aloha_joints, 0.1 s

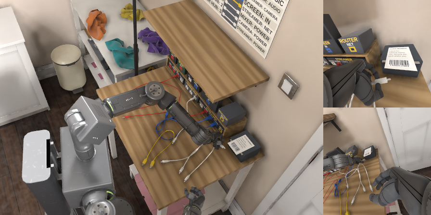R joints 82 75 -90 129 93 -34 80, 428 -123 190, -22 86 -47, 92 1 -40, 18, tips 13 24 105, 20 55 105, 6 54 106, -8 34 55, -18 33 50. L joints 88 24 -113 77 45 -61 136, 679 125 57, 35 -31 -89, -64 -77 2, 1, tips 13 -28 90, 18 -46 92, 6 -38 52, -8 -35 47, -18 -35 43. Torso joints 665. Base. Camera 149 -596 1395, 17 60 -78, 97 -23 4
[1.539, 0.415, -1.970, 1.348, 0.780, -1.060, 2.376, 0.02, 0.013, -0.028, 0.090, 0.018, -0.046, 0.092, 0.006, -0.038, 0.052, -0.008, -0.035, 0.047, -0.018, -0.035, 0.043, 1.433, 1.306, -1.570, 2.249, 1.630, -0.593, 1.403, 0.22, 0.013, 0.024, 0.105, 0.020, 0.055, 0.105, 0.006, 0.054, 0.106, -0.008, 0.034, 0.055, -0.018, 0.033, 0.050, 0.665, 0.000, 0.000, 0.000]

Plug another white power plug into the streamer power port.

[1.573, 0.478, -1.957, 1.387, 0.897, -1.141, 2.425, 0.01, 0.016, -0.039, 0.085, 0.017, -0.036, 0.085, 0.006, -0.038, 0.053, -0.009, -0.035, 0.047, -0.018, -0.035, 0.043, 1.434, 1.306, -1.569, 2.249, 1.629, -0.595, 1.405, 0.22, 0.013, 0.024, 0.105, 0.020, 0.055, 0.105, 0.006, 0.054, 0.105, -0.009, 0.034, 0.055, -0.018, 0.033, 0.050, 0.664, 0.000, 0.000, 0.000]
